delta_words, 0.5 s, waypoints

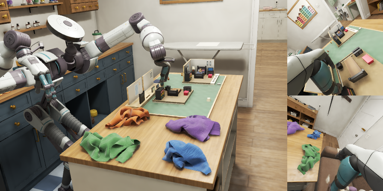R -454 370 1138, 1 100 0, 68 -1 -73, 119, tips 21 -14 152, 30 130 154, 6 130 155. L 95 547 1772, -12 99 9, -35 4 -94, 39, tips 22 -17 153, 21 -99 154, 8 -54 93. Base. Camera 670, -2 34 94, 100 7 0

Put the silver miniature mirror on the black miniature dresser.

R right 0 tipaway 0t500500500m500500500 L left 71 down 21 away 58 tipnear 4 cw 2 tipright 7 open 1t500500500i500501500m500500500 B500500500
